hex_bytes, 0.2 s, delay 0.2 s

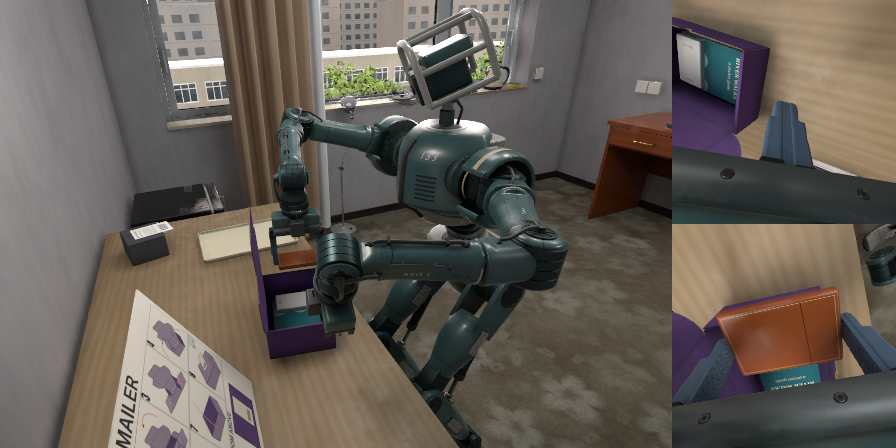R -116 519 895, -2 100 -1, 98 2 21, 99. L -27 488 592, -9 91 41, 17 42 -89, 0. Base. Camera 1437, -2 43 90, 100 4 0

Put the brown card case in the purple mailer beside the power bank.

5D67C4855800800800381800800800800800800FFF800800800
